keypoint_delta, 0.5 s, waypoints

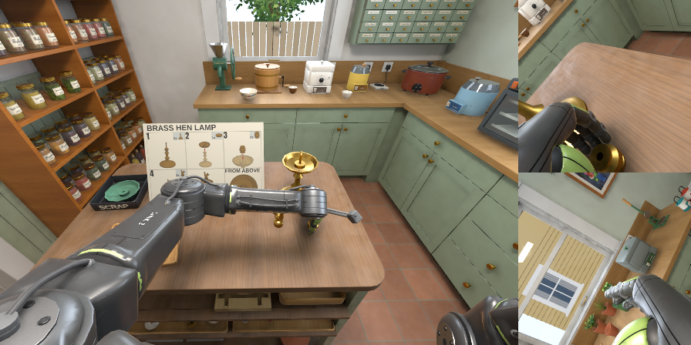R 495 83 93, 74 -10 67, 67 12 -73, 96, tips 15 -12 123, 21 106 124, 4 106 125, -13 107 122, -28 104 102. L 176 558 441, 0 100 1, -35 1 -94, 45, tips 15 -17 125, 21 -77 126, 4 -77 126, -12 -78 122, -27 -79 109. Base. Head 27 38. Camera 1438, 0 61 79, 100 0 0

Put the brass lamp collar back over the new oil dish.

R500500500500500500500500500 L500499500506501516494501485t500492500i500511500m500510500r500510500l500511500 B500500500 E500501
